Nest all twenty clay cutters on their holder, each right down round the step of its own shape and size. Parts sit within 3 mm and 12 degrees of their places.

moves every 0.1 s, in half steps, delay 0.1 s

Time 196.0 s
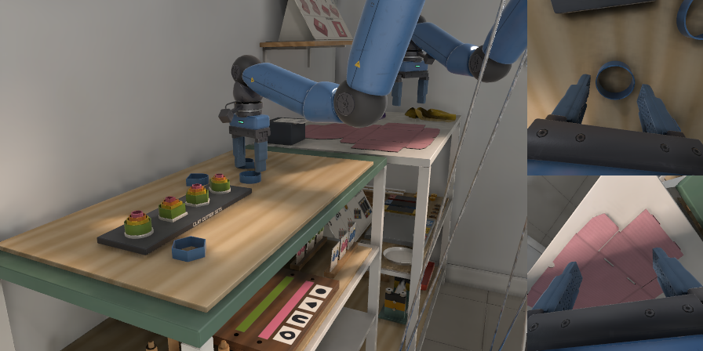C516 R618544611500600500411500454094e644509540 L494569519500600500429500570063e548521461

L500502498
hold
hold
L500504500
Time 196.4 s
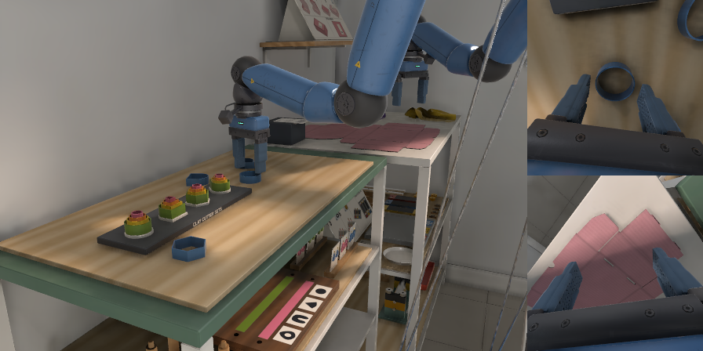C516 R618544611500600500411500454094e644509540 L494569519500600500429500570063e548521461

L502512500
L502520500
L500524500
L500520500
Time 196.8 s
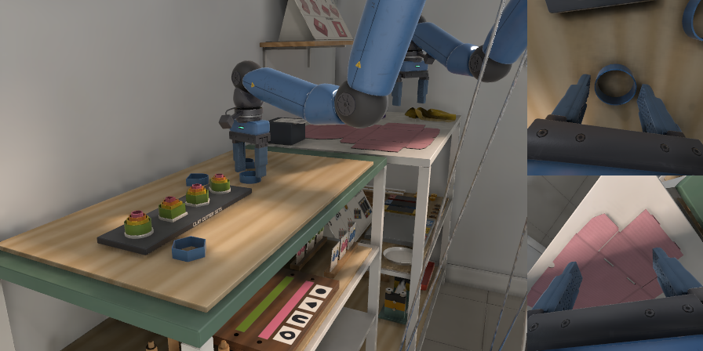C516 R618544611500600500411500454094e644509540 L494573519500600500429500570063e548522461

L500514500500500500487
L500508500
hold
L501500498
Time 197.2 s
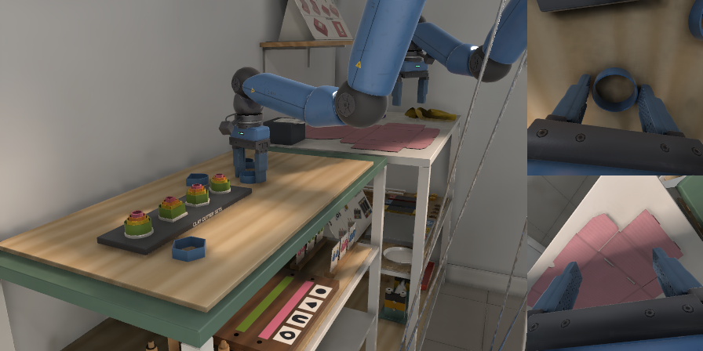C516 R618544611500600500411500454094e644509540 L494575519500600500429500570063e548522461

hold
L500500500
hold
hold
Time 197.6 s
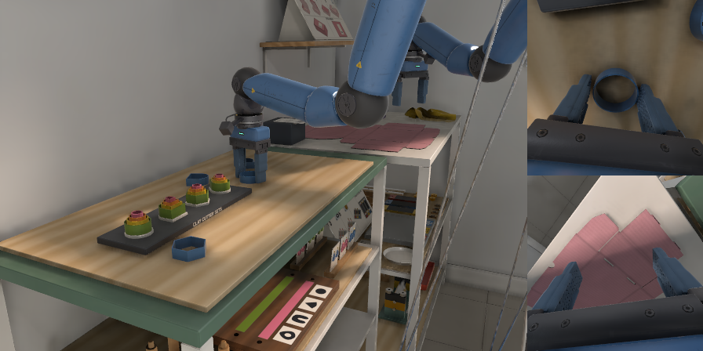C516 R618544611500600500411500454094e644509540 L494576519500600500429500570054e549522461

hold
hold
L500488498500500500495
L500474498
L496454493500498500500
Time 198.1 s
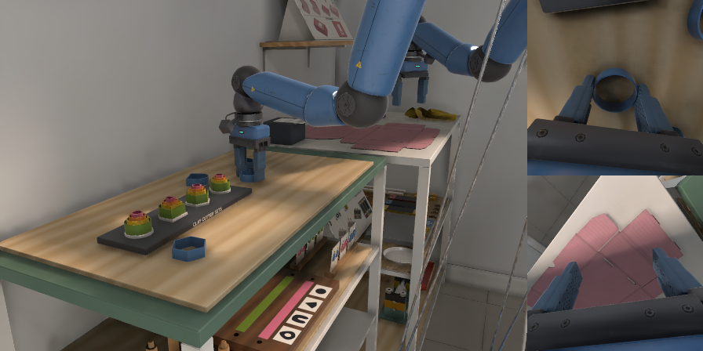C516 R618544611500600500411500454094e644509540 L494573519500600500429500570054e548522461

L491438482500494500500
L479440458500484500500
L465454434500472498500
L453474409500462498500
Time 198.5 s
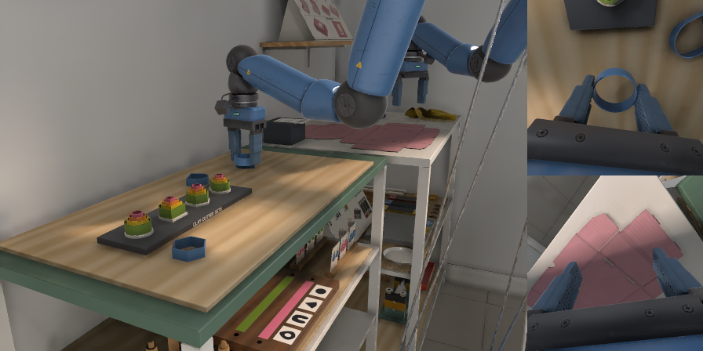C516 R618544612500600500411500454094e644509540 L489561510500600500421500561053e547522459

L442490393500456500500
L438498385498452500500
L438500384498452500500
L438500384498452500500
